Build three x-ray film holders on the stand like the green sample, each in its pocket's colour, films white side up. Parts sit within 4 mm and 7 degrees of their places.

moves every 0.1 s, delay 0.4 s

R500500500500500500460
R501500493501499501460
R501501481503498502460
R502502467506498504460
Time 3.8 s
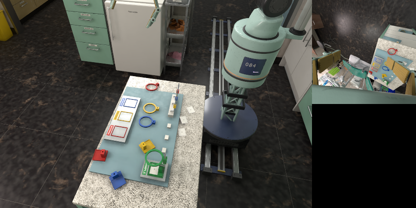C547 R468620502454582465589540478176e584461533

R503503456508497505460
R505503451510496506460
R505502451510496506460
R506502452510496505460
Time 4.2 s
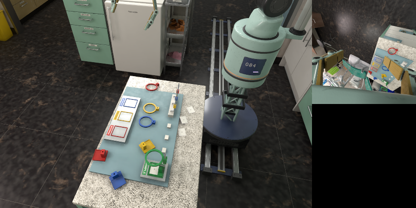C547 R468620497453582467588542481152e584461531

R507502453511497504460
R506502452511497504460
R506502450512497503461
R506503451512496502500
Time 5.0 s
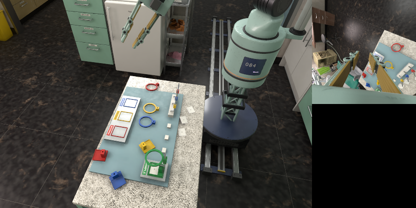C547 R472623456445583489583556505037e587463503

R507512448512497498500
R508515448512497497500
R508517449511496496500
R507519450510496495500
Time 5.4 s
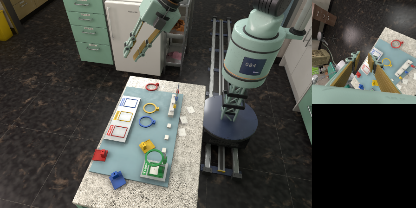C547 R476626434446584504583552520034e585469485

R507521451510496494500
R507524451509496494500
R508525453509495494500
R508527455509495494500
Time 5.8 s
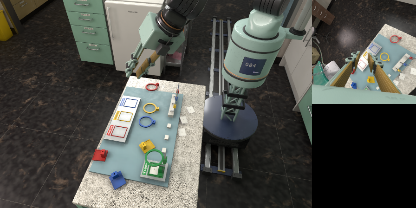C547 R479632412451586517585542533034e581480464

R508531456509495493500
R508533458509495493500
R507533462508495493500
R507533465507495494500
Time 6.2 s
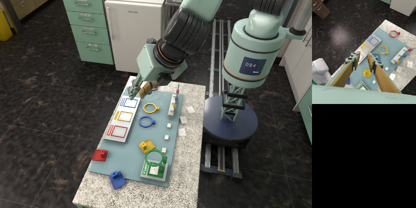C547 R483642391459587528586527543034e576496444

R505529473506496495500
R505525480505496495500
R503517487502497497500
R502510492501498499500
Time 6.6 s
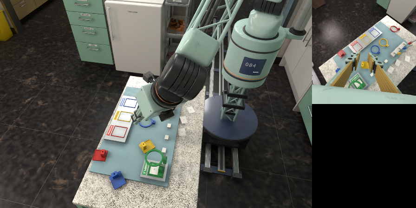C547 R486656373468587538586510551034e572518425

R500504497500499500500
hold
hold
hold
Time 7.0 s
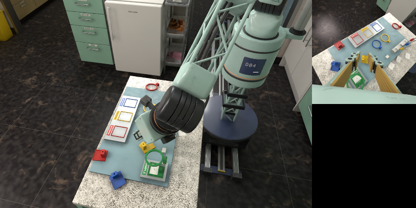C547 R488665365472586543584500555034e569534415

R500505500
R500512501
R500519502500499500500
R499521502
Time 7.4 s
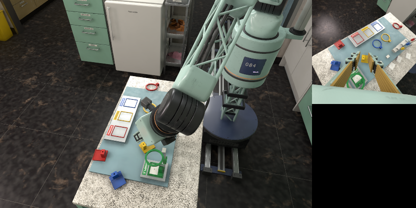C547 R488666365471586543583500555034e569535414

R499518502
R498515502
R499510503
R499506502
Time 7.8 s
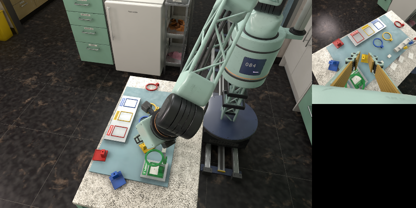C547 R488670365471586543583500556034e569537413

hold
hold
R498507502
R497515504
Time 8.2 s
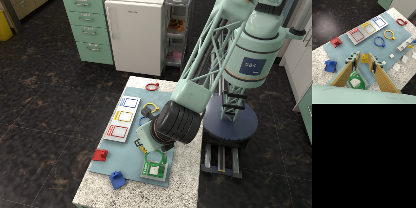C547 R487677367471586543583500556034e567540412

R496523506
R496523506500501500500
R497518505
R498512503
hold
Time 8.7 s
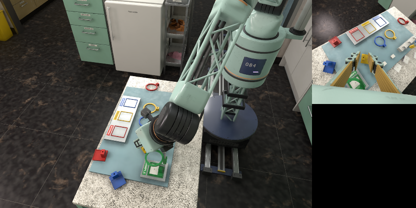C547 R487680367471586543583500556034e566542412

hold
R500500500
R500500500500500500466
hold
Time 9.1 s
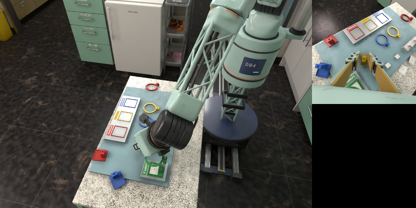C547 R485688369472585543583500555034e564546411

hold
hold
hold
hold
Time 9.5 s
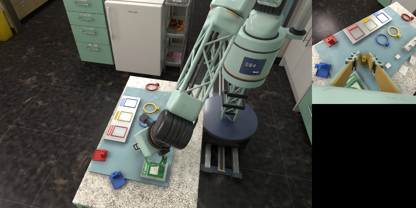C547 R485688369471586543583500555029e564546411

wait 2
R499494501500497501500
R499488502501494501500
R498484505502489502500
R496487508504485504500
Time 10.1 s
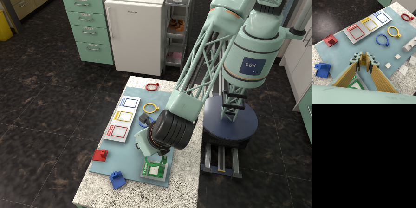C547 R485688369471586543583500555013e564546411

R495490510505483505500
R495491511504482505500
R493492512504482505500
R494493512503482505500
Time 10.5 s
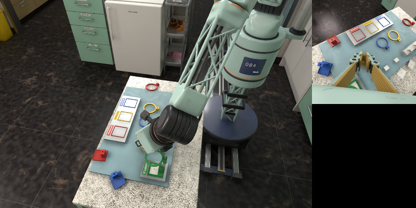C547 R485685370468585542580501560013e566541413

R494494511502482505500
R494495511502482504500
R494495511501482504500
R494496511501482504500
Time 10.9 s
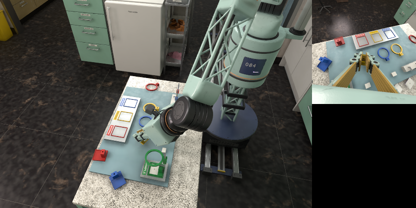C547 R482681375452580536562501579013e571531416

R495496511501481503500
R495497510500481502500
R494497510500482502500
R495497510500483501500
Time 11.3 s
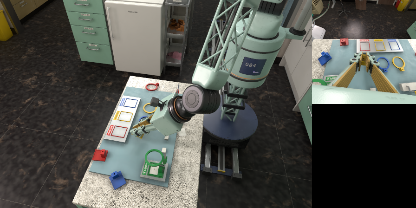C547 R480679379438575523538502593013e573522421

R495497509499483500500
R495497509499483500500
R495498509499483500500
R495498509500483499500
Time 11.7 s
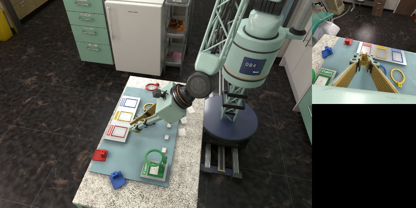C547 R478677384430571505511503599013e571514428

R494498509500483498500
R495498508499483497500
R495498509499483497500
R495498509500483497500
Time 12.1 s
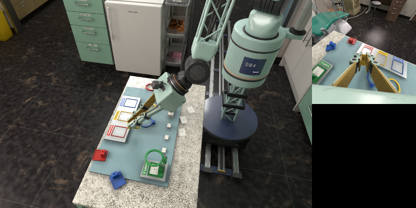C547 R476676388430570485483503598013e566509438

R495499508501484497500
R495499508501484496500
R495499507501485496500
R495498507501486497500
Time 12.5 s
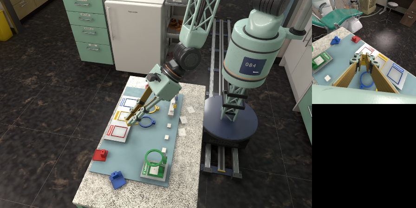C547 R474675392438572470460504591013e559505449

R495498506501487497500
R495499507501488497500
R496499506501488497500
R497499506502489497500
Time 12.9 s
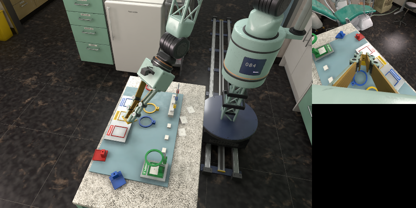C547 R472675396449576459441504580013e552503459

R497500506502489497500
R496500506502489498500
R497501506502489498500
R497501506503490498500
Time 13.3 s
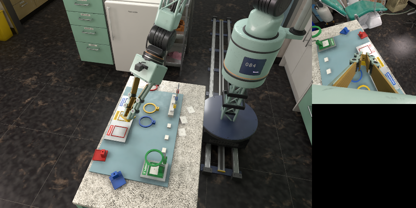C547 R471675399459578453429505570013e547502467

R497501507503490497500
R497501507503490497500
R497501508503488498500
R497502508504487498500
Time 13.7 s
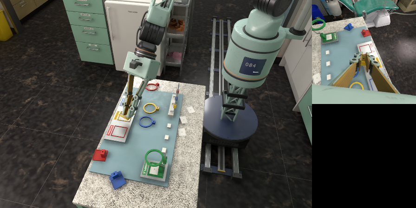C547 R469675402470581449418505557013e544503473

R496504509504487498500
R496506510505488497500
R497507508505489498500
R498507506504491499500
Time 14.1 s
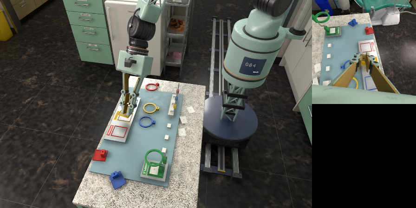C547 R468675405481584450410506544013e540504477

R499508503503493500500
R500508501
R500507500
hold
